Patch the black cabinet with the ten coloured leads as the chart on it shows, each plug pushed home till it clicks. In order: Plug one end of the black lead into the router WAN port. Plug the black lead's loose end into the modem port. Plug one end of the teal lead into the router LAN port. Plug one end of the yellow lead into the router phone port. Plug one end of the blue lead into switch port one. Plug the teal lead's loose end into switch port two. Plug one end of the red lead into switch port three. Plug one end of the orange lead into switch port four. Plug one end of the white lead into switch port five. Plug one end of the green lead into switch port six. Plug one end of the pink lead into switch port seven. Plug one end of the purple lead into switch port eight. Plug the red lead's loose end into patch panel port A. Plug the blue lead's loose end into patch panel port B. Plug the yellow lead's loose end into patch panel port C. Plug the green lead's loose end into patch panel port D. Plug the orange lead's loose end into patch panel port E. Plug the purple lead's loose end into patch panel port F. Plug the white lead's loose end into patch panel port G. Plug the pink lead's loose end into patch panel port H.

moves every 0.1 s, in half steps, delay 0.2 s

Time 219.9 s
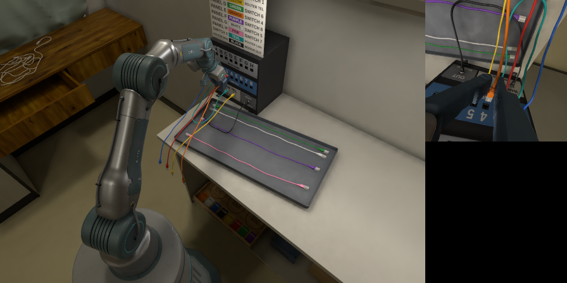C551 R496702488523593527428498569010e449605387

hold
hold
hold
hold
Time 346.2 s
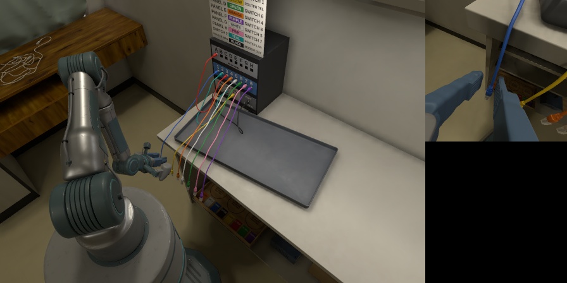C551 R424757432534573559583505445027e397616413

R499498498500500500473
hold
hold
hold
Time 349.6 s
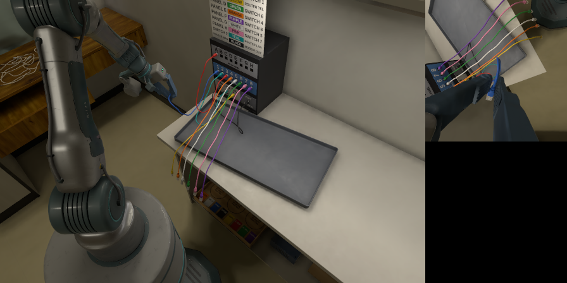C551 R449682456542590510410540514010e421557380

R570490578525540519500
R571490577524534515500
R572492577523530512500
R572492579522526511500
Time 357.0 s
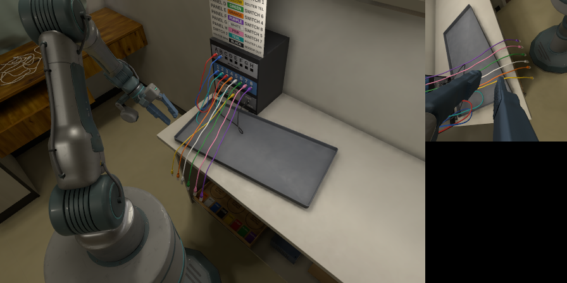C551 R443696431558579481419554477030e412566389

R470536447469450484500
R473538455470450483500
R476538461473448483500
R479540468472448484500
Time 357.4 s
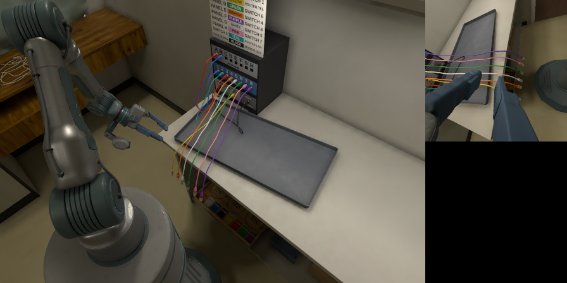C551 R436704418574566489443554438030e398572392

R483544476472448485500
R486550485472448486500
R489556491472448487500
R491564494471448491500
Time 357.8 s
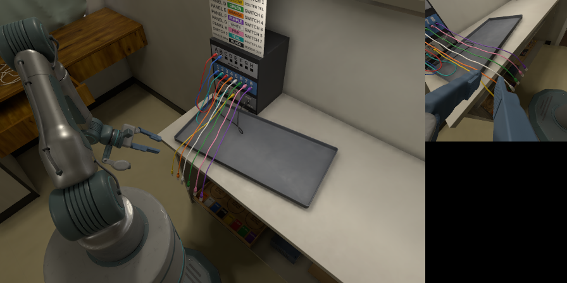C551 R432714412583556507479543412030e384583394

R492572497469446492500
R493584498468446494500
R492594499469448496500
R492600498470450501500
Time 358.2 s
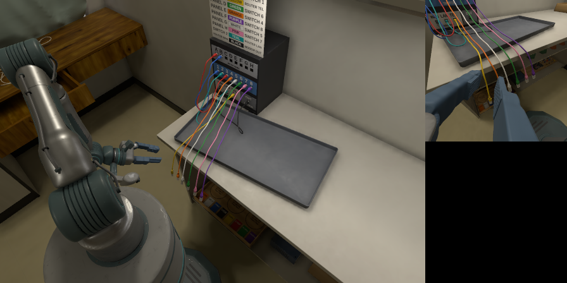C551 R430728411580553527518522404030e374598397

R492596498472456504500
R494562498482472506500
R498522499
R499502497499498502500
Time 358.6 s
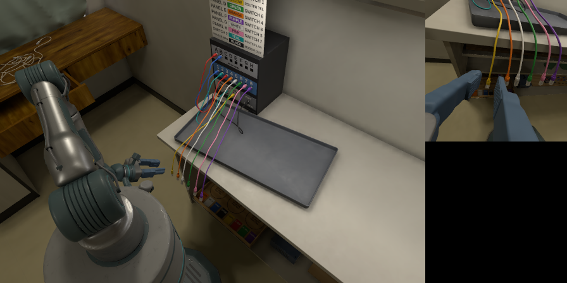C551 R428749411568560542552501414030e372617403

R499498497
hold
hold
hold
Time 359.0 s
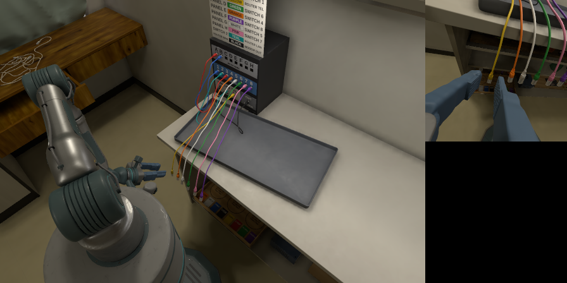C551 R428752411565562544556499417030e373620404

R516512509502494501497
R532526520502490501497
R540530523502492501500
R535526520503494502500
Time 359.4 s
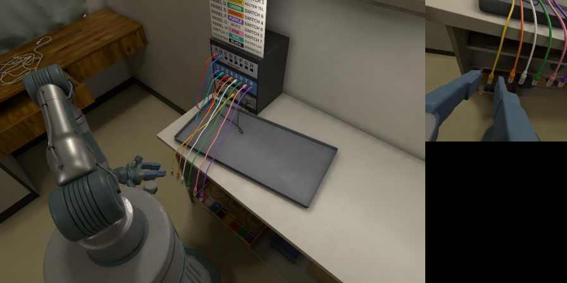C551 R429753411565562545557499418030e375621405

R527522517
R522518514502500501500
R518516513
R515516513500500500500
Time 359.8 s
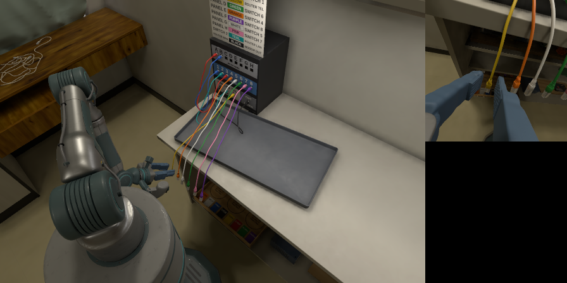C551 R436759416562562548561501421027e386628411

R506508512
R496500509
hold
hold
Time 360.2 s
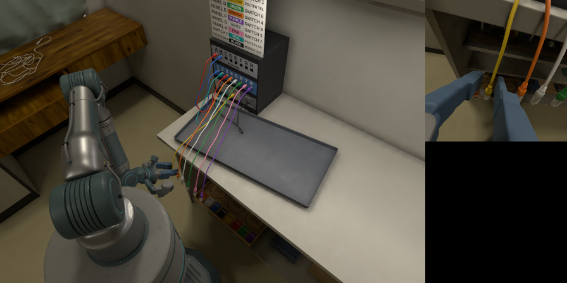C551 R439763419562562548561501421027e391631413

R501498498
R501498498500500500473
hold
hold
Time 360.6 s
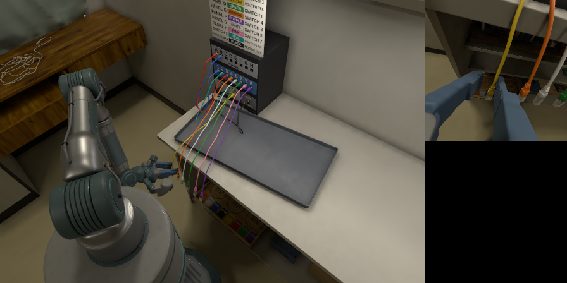C551 R439763420562562548561501421027e390630413

hold
hold
hold
hold
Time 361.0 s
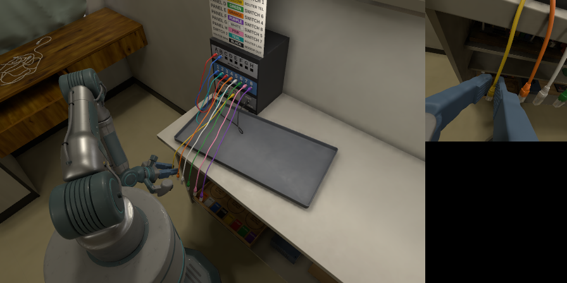C551 R439763420562562548561501421010e391630413

hold
R499460494508522503500
R498422489515546506500
R498406487520558510500
R500412489521558511500
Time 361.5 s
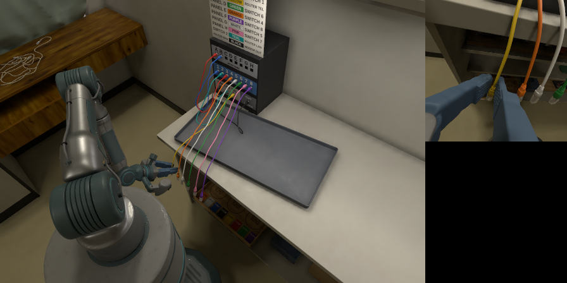C551 R439758420565562544552505415010e389628412

R504416491523556514500
R505418494525556514500
R506420498527556516500
R507424503528554516500
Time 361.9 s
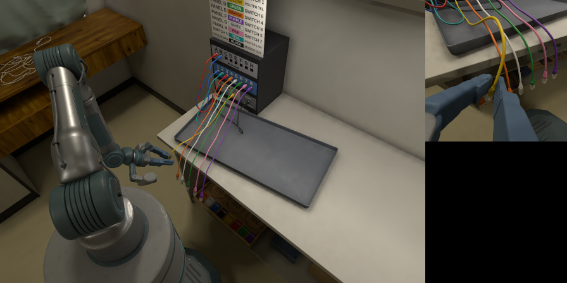C551 R439740418574563525513523404010e388606407

R509426507528552517500
R510428511527552517500
R511430512528552520500
R512432514530552519500
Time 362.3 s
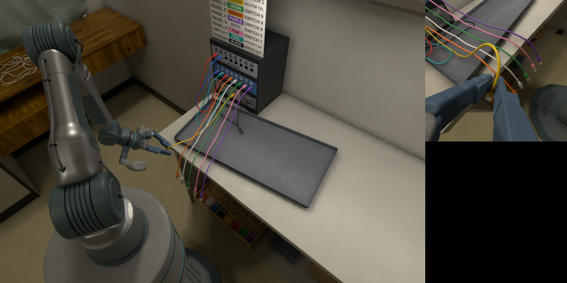C551 R440724420572569509472541413010e396587401

R515434519529550519500
R517432523531550519500
R521430527531548519500
R524428532533548519500
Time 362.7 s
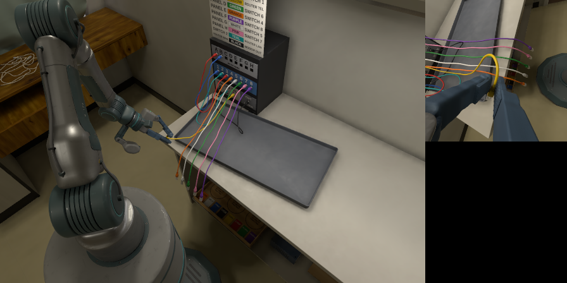C551 R443710424563578499437550441010e406571393

R529428542534548518500
R532426547534548519500
R538428555535546519500
R543432561534546518500
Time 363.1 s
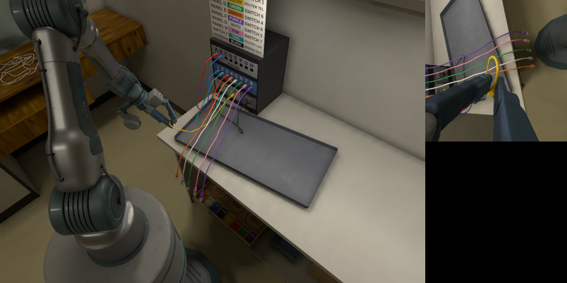C551 R448695432550586499415549481010e417559383

R550444570533546517500
R552458577531546518500
R557472585529542518500
R561484588527538516500
